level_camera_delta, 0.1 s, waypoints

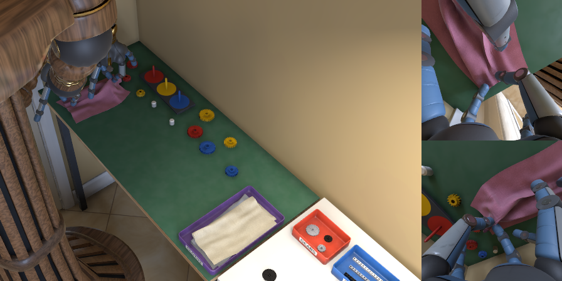R -326 1465 1583, 0 100 0, -80 0 60, 1, tips 0 -6 175, 116 0 177, 0 15 174, -115 0 177. L -482 1488 1489, 9 99 -7, 79 -12 -60, 27, tips 0 24 179, 145 0 158, 0 -23 179, -144 0 159. Base. Camera 2297, 2 75 66, 100 -3 0

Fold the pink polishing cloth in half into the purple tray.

R501500499501500499499t500504497i500500500m500492495r500500500 L500504500500500500500i500500500m500500500r496500497 B500500500
